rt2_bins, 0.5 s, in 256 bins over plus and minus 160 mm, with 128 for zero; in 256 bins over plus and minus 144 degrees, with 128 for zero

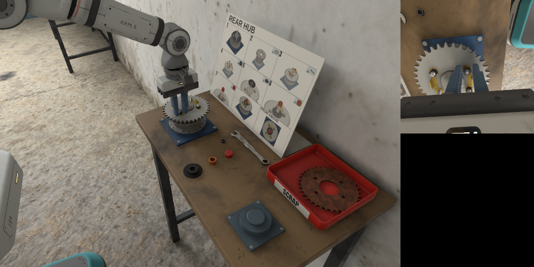R 676 98 97, -1 0 -100, -99 -14 1, 18. Base. Camera 498 -594 605, 25 72 -65, 93 -36 -4

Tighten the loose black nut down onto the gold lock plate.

0 131 131 128 128 128 185 213 128 128 128
